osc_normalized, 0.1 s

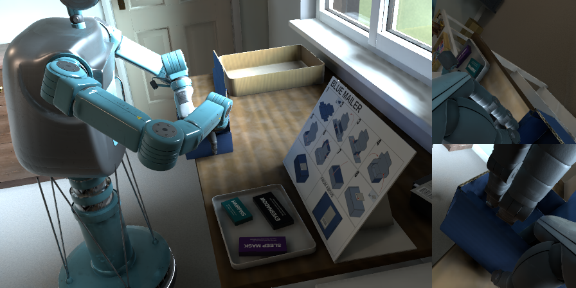R 450 -83 769, 0 -5 -100, -7 100 -5, 3, tips 15 45 122, 20 63 124, 4 64 124. L 387 -74 847, 16 13 -98, -9 99 12, 0, tips 16 -39 124, 21 -53 126, 4 -52 126. Base. Camera 415 -1221 1457, 3 86 -50, 99 -10 -10

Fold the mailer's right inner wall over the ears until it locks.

[0.000, 0.000, 0.000, 0.000, 0.000, 0.000, 1.00, 0.000, 0.000, 0.000, 0.000, 0.000, 0.000, 0.000, 0.000, 0.000, 0.000, -0.001, -0.004, 0.000, 0.000, 0.000, 0.99, 0.000, -0.010, -0.003, 0.000, 0.012, -0.007, 0.000, 0.000, 0.000, 0.000, 0.000, 0.000]
